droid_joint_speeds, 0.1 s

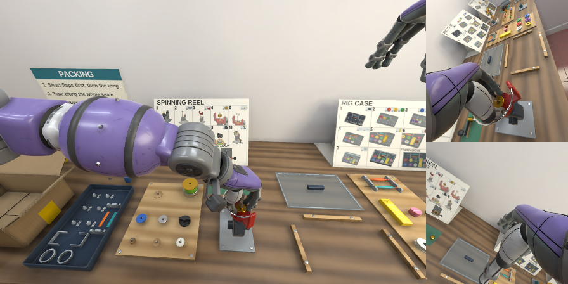R joints 137 58 -65 88 -100 100 -153, 530 -325 457, 0 0 -100, 100 0 0, 96, tips 15 -12 123, 21 106 124, 4 106 125, -13 107 122. L joints 126 31 -104 120 71 -47 37, 422 -51 161, -1 1 -100, -48 88 1, 22, tips 15 -29 124, 24 -66 125, 7 -66 125, -11 -42 56. Torso joints 417. Base. Head 3 34. Camera 179 4 516, 82 4 -56, 5 -100 0

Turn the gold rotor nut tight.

[0.00, 0.01, 0.00, 0.00, 0.00, 0.00, -0.01, 0.00, 0.000, 0.000, 0.000, 0.000, 0.000, 0.000, 0.000, 0.000, 0.000, 0.000, 0.000, 0.000, -0.12, -0.42, 0.16, 0.27, -0.84, -1.46, 2.37, 0.77, 0.000, 0.000, 0.000, 0.000, 0.000, 0.000, 0.000, 0.000, 0.000, 0.000, 0.000, 0.000, 0.000, 0.000, 0.000, 0.00, 0.00, 0.00]
